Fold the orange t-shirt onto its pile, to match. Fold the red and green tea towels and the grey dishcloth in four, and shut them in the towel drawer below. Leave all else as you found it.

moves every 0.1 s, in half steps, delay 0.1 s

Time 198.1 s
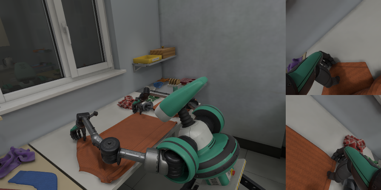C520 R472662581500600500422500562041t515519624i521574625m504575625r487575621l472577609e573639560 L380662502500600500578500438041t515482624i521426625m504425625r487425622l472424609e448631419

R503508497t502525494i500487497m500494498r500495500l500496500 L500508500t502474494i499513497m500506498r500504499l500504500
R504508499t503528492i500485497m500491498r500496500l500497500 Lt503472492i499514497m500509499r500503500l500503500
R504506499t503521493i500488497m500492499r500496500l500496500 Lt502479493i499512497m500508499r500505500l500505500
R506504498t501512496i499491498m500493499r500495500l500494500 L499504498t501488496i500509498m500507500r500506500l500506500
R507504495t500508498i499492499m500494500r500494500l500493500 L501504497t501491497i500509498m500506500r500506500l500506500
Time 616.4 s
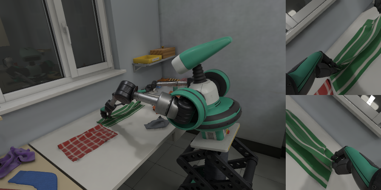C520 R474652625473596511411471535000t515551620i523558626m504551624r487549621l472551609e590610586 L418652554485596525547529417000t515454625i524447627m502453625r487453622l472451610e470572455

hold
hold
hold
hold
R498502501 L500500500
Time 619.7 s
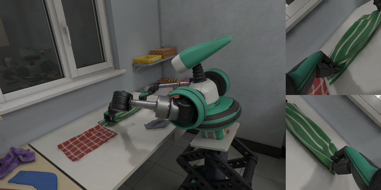C520 R482660619481598508409479535000t515551620i523558626m504551624r487549621l472551609e596610586 L426660548490598518548521415000t515454625i524447627m502453625r487453622l472451610e465581445

hold
R500500500
L501498497
R501498497
hold
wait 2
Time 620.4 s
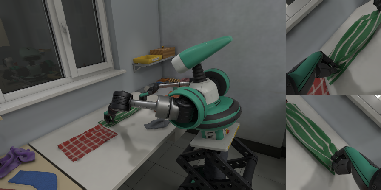C520 R482660619481598508409479535000t515551620i523558626m504551624r487549621l472551609e596610586 L426660547490598518548521415000t515454625i524447627m502453625r487453622l472451610e465580445

R500500500
hold
hold
hold
hold
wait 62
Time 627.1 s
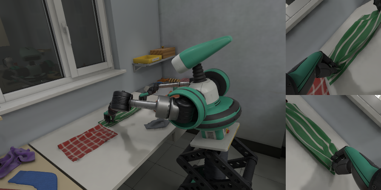C520 R482660619481598508409479535000t515551620i523558626m504551624r487549621l472551609e596610586 L426660547490598518548521415000t515454625i524447627m502453625r487453622l472451610e465580445

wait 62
R500496500 L500496500
R499494503 L498492501e498506494
R495490504501500502500 L495490504e498510494
R493488505 L493490505503500501500e498510494
R490488508501500502500 L490488508e499508498
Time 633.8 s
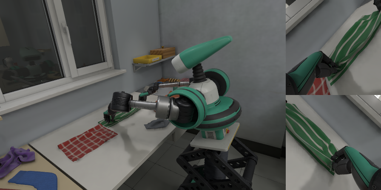C520 R481658619480598508409479535000t515551620i523558626m504551624r487549621l472551609e595610586 L425658548490598518548521415000t515454625i524447627m502453625r487453622l472451610e464582444

R489492511501500504500 L488492509503500501500e499512503
R487496511 L487496509503500501500e500514504
R485498512 L485498512e500516506
R485498510501500502500 L485498510503498501500
R488500509 L488500509
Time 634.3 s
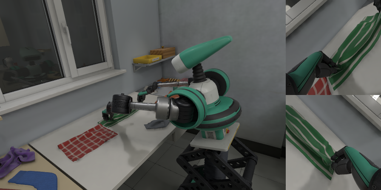C520 R478657622479597508409477535000t515551620i523558626m504551624r487549621l472551609e591610585 L422657551489597520548523415000t515454625i524447627m502454625r487453622l472451610e464585446

R494504507 L493504505
R499508503 L497510503498500501500
R500512500499502498500 L498512501
R500508500 L500508500497500499500
R500506500 L500504500
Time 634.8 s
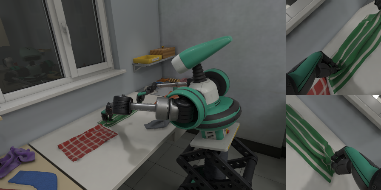C520 R477659623479597508409477536000t515551620i523558626m504551624r487549621l472551609e590611585 L420659552488597520548523416000t515454625i524447627m502454625r487453622l472451610e465587447

hold
hold
hold
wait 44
R498492501500496500500 L498494501502502499500
R497484503501494502500 L496486501503504501500
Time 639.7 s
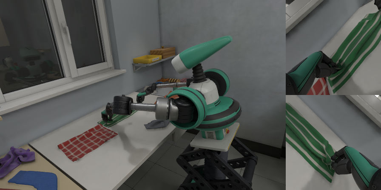C520 R477660623479597508409477536000t514551620i524558626m504551624r487549621l472551609e589611585 L420659552489597519548522415000t515454625i524447627m502454625r487453622l472451610e465587448

R494472507502492506500 L493474505505504502500
R490466508503490507500 L490466508506506504500
R485460512504490511500 L487462509508506505500
R483460513505492513500 L483460513513506506500
R481460518504496516500 L480460514516504507500
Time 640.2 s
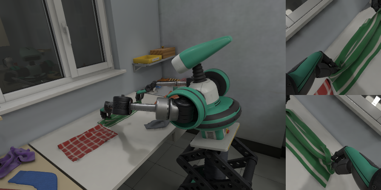C520 R474652625472596509409471528000t514551620i524558626m504551624r487549621l472551609e588610585 L418652554487596526543529415000t515454625i524447627m502454625r487453622l472451610e464587446

R479462519505496518500 L476462516516502509500
R478462521505498519500 L475464518519500510500
R476466522506500521500 L474464521521498509500
R472466522507500523500 L472466522521498511500
R472468522507502525500 L472470522521498511500
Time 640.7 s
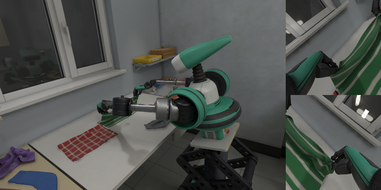C520 R467642631457589512414455524000t514551620i524558626m504551624r487549621l472551609e585611584 L411642559480589541540545420000t515454625i524447627m502454625r487453622l472451610e464588447

R471472524507502525500 L470472522521498511500
R470474527509502524500 L469474525523498510500
R465474531510504526500 L464476529525496514500
R462474534509506529500 L458478531527494515500
R465482531508506527500 L459484527525494514500
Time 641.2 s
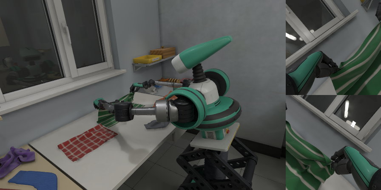C520 R458634638438576519427435522000t514551620i524558626m504551624r487549621l472551609e575615579 L403634566470577557536564432000t515454625i524447627m502454625r487453622l472451610e466601451

R473486523508504521500 L468486523519496510500
R490490508505496507500 L488486509508502503500
R509490495500488494500 L509486496495510498500
R522492485496484484500 L520492484487514494500
R527500481496480478500 L524500478482516492500
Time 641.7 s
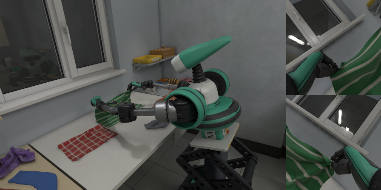C520 R455631641432571518432429518000t514551620i524558626m504551624r487549621l472551609e569614576 L399631570468571563532570436000t515454624i524447627m502454625r487453622l472451610e467595456

R526514479495480476500 L523512476479518489500
R524520480495482476500 L521518477477518490500
R527526481495482476500 L524524478476518492500e508462514
R526524479498480477500 L526526477478518493500e505476509
R526526479498480479500 L527530477478520493500e505488507
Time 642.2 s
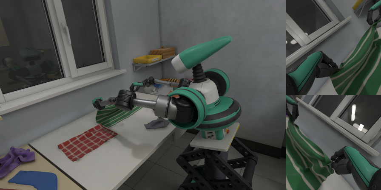C520 R462636635446584505416446508000t514551620i524558626m504551624r487549621l472551609e572610579 L405636564483584552525555420000t515453624i524447627m502454625r487453622l472451610e469583458

R526530477498480479500 L527530477478520493500e505492507
R527532477500480478500 L528532478476520494500e503500507
R527530477500482478500 L528530478479518495500
R528530478501484480500 L528532478480516497500
R527530477500486483500 L528530478482516498500e500500500
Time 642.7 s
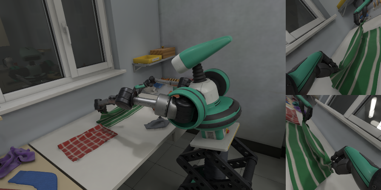C520 R469645629462593497408462493000t514551620i524558626m504551624r487549621l472551609e572609579 L413645557495593537513538408000t515453624i524447627m502453625r487453622l472451610e469582459

R526530477501488485500 L527528481484514498500e498504494
R521524481501490487500 L521524483487510499500e495504493
R516518485500494489500 L517520487491508499500e498504494
R513512489502496493500 L512512491494506500500e499502496
R508506493500498496500
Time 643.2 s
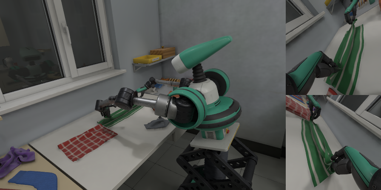C520 R475651625474596496405473485000t514551620i524558626m504551624r487549621l472551609e575610580 L418651553499596527504527404000t515453624i524447627m502453625r487453622l472451610e469582458

hold
hold
hold
hold
hold
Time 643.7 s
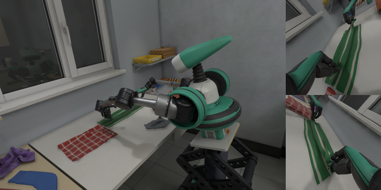C520 R476652624475597496405474484000t514551620i524558626m504551624r487549621l472551609e575610580 L419652553499597526503526403000t515453624i524447627m502453625r487453622l472451610e469582458

R500498500 L502500499
R500498500
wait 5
R504498499500498500500 L501498497500502500500
R505498496500496500500 L504498494500504500500
R509500495500496500500 L508500493497504499500
R510500494501494497500 L509500490497506499500e496502489
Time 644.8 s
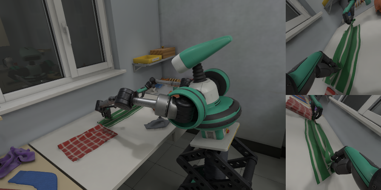C520 R477652623475597495405474482000t514551620i524558626m504551624r487549621l472551609e576611580 L420652552500597525501525403000t515453624i524447627m502453625r487453622l472451610e468582457

R514500492501494497500e516498507 L511502489498506501500e494502485
R513500491501494497500e518498508 L510502488498506501500e494500483
R513504491499494498500 L513504489497506499500e495500487
R513506491499494498500 L513504491497506499500e495502487
R511506489 L512506491
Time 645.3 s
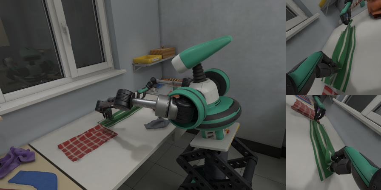C520 R480653621477597494406476477000t514551620i524558626m504551624r487549621l472551609e579611582 L423653549501597523496523403000t515453624i524447627m502453625r487453622l472451610e467582453

R510506492501496497500 L510506492498504501500
R509506495 L508506493
R507504495 L505504496e497506493
hold
hold
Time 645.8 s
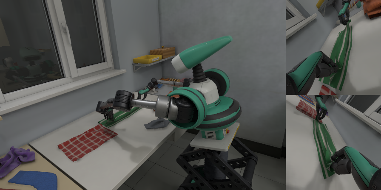C520 R482654620478597495406478475000t514551620i524558626m504551624r487549621l472551609e582612582 L425654548501597523494523403000t515453624i524447627m502453625r487453622l472451610e466583451

hold
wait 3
R496494501498502501500 L498494501500498500500
R491490505499506503500 L493490505502496499500
R487484509500508504500 L487484511504492500500e500506494
R484480515500512506500 L483480513506488500500e496510491
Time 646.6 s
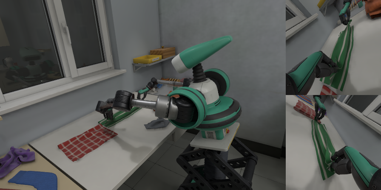C520 R480653621477597494405476479000t514551620i524558626m504551624r487549621l472551609e581612582 L423653549501597524497524403000t515453624i524447627m502453625r487453622l472451610e466583451

R479476519499516509500 L479476517509484501500e497508493
R476474520498518511500 L476474520513482501500
R474474523499520515500 L472474522516480502500
R473476523500520517500 L472476522516480502500
R473478523501522519500 L470478522519478504500
